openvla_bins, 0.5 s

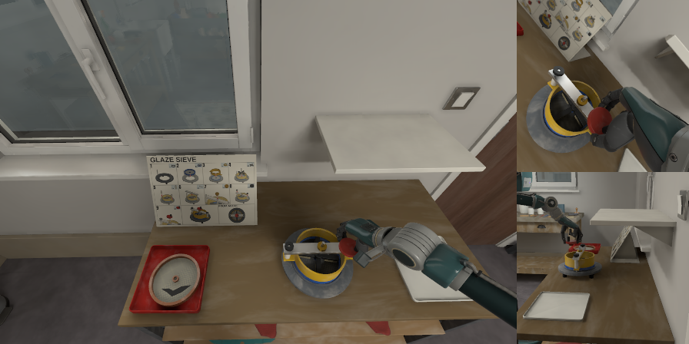R 268 221 653, 1 70 71, -33 -67 67, 50, tips 15 14 124, 24 78 125, 6 79 125, -10 43 56, -22 42 51. Base. Camera 819, 0 -71 -71

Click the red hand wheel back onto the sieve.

85 114 147 128 128 128 93 128 128 128 128 128 128 128 128 128 128 128 128 128 128 128 128 128 128
